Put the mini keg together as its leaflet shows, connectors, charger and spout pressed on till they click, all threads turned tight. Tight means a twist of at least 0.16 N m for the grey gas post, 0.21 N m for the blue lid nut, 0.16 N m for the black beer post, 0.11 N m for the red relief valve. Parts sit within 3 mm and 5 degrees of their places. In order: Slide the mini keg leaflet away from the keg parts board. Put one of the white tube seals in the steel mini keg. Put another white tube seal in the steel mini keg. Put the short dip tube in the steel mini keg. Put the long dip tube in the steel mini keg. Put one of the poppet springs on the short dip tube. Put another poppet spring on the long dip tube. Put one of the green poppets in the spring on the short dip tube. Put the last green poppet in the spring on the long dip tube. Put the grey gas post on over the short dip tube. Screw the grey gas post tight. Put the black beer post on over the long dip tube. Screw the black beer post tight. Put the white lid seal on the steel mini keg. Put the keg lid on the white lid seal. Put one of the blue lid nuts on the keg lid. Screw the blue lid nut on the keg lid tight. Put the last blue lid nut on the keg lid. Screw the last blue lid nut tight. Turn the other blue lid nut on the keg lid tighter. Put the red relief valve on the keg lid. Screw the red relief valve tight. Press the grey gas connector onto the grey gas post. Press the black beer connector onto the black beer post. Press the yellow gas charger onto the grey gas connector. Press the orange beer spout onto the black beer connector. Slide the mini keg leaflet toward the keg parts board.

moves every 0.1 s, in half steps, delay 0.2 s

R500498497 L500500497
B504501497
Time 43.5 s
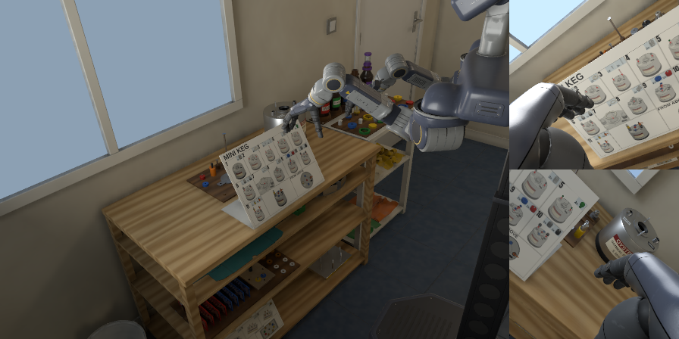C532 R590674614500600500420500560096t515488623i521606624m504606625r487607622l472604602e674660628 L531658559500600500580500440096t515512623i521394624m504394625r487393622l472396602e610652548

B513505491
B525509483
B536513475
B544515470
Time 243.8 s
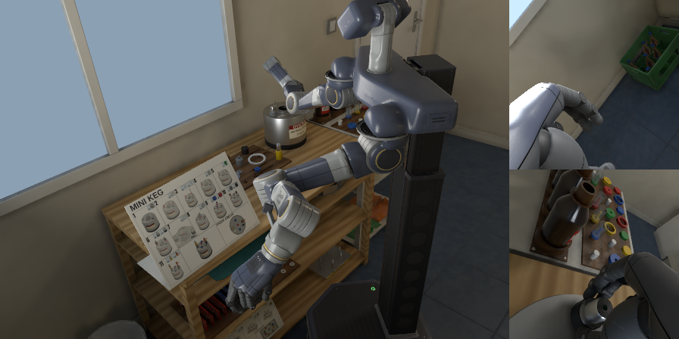C532 R533699728500600501592500539029t513524624i524567625m506567625r490542556l478542551e534668645 L486682403500600500593500538044t515483624i524424626m507423625r490460566l479461560e502660478

R499496497500484500500t500498500i500502500m500502500
R498498499498456499500t500497500i500503500m500503500
R501498498498424499500t500496500i500505500m500505500r500500501l500500501e525568470
R503500497499406502500t501497500i500505500m500505500r500498503
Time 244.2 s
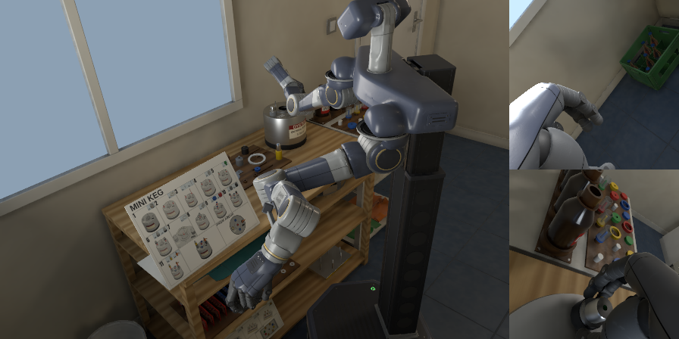C532 R532699728500600500584500554034t513521624i524570626m506570626r490542556l478542551e535672642 L486682403500600500593500538044t515483624i524424626m507423625r490460566l479461560e502660478

R503498497499396502500r500498506l501498505
R503498497500392500500r500499504l500499503
R503498499502390501500t501500500r500500503l501497504
R503498499502390501500r500500502l501498503
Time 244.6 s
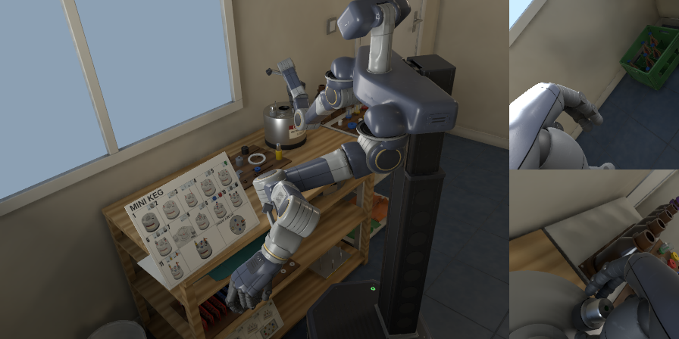C532 R532699727500600499513501599042t514519624i524575626m506575626r490540561l478540555e543686636 L486682403500600500593500538044t515483624i524424626m507423625r490460566l479461560e502660478

R503498499499390502500r500500502
R503498499499390502500r500500502
R503498499499390502500r500500502l500500501
R503498499499394502500r500500502
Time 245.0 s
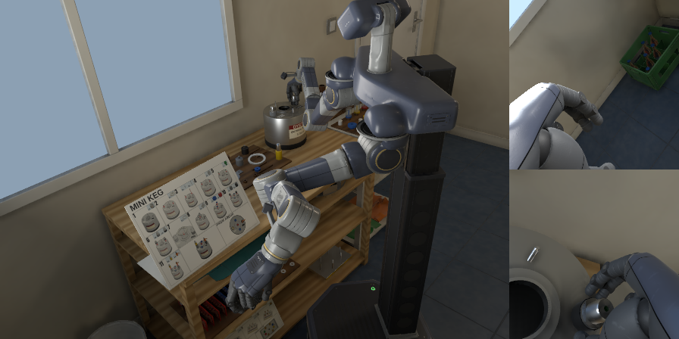C532 R532699728501600500436501577042t515519624i524575626m506575626r490540564l479538558e551684641 L486682403500600500593500538044t515483624i524424626m507423625r490460566l479461560e502660478

R503496499499400502500r500500502l500501501
R503496497499418502500
R503496497499454502500l500501501
R502496496
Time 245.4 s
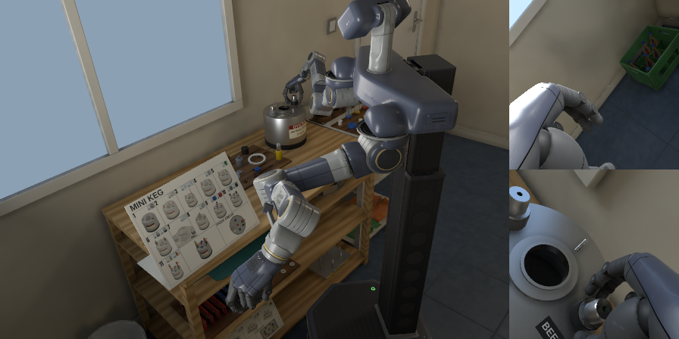C532 R532699728501600500403501525042t515519624i524575626m506575626r490540566l479539559e559669652 L486682403500600500593500538044t515483624i524424626m507423625r490460566l479461560e502660478

hold
hold
hold
R503498499499502502500t500501500i500497500m500498500
